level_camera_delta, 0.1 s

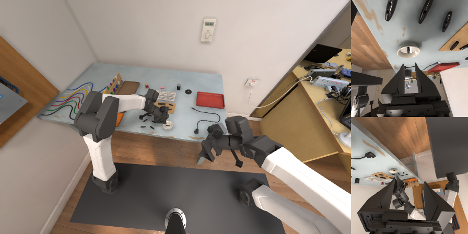R 139 544 198, -68 67 30, -54 -19 -82, 75. L -71 649 424, 66 75 4, -2 -4 100, 27. Camera 716, 0 82 58, 100 0 0

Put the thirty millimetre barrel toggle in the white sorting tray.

L505511502498497499500
